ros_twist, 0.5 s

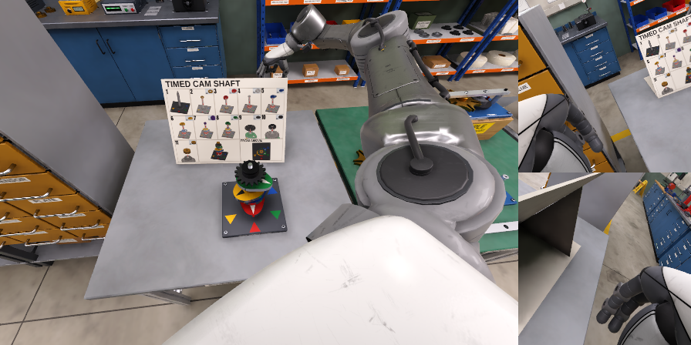R 699 -564 175, -1 1 -100, 67 75 0, 53, tips 13 16 134, 25 86 135, 7 85 135, -11 43 72. L 460 333 368, -11 -20 -97, -89 46 0, 34, tips 14 -16 125, 16 -86 126, 7 -47 80, -11 -44 71. Base. Head -37 53. Camera 113 -46 615, 47 -36 -80, -61 -79 0

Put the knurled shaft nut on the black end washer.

right_twist: {linear: {x: -0.004, y: 0.022, z: -0.187}, angular: {x: 0.00, y: 0.00, z: 0.00}}
right_gripper: {position: 0.053}
right_thumb: {thumb_x: 0.000, thumb_y: 0.000, thumb_z: 0.000}
right_index: {index_x: 0.000, index_y: 0.000, index_z: 0.000}
right_middle: {middle_x: 0.000, middle_y: 0.000, middle_z: 0.000}
right_ring: {ring_x: 0.000, ring_y: 0.000, ring_z: 0.000}
left_twist: {linear: {x: 0.000, y: 0.000, z: 0.000}, angular: {x: 0.00, y: 0.00, z: 0.00}}
left_gripper: {position: 0.034}
left_thumb: {thumb_x: 0.000, thumb_y: 0.000, thumb_z: 0.000}
left_index: {index_x: 0.000, index_y: 0.000, index_z: 0.000}
left_middle: {middle_x: 0.000, middle_y: 0.000, middle_z: 0.000}
left_ring: {ring_x: 0.000, ring_y: 0.000, ring_z: 0.000}
cmd_vel: {linear: {x: 0.000, y: 0.000}, angular: {z: 0.000}}
head: {pan: 0.00, tilt: 0.00}
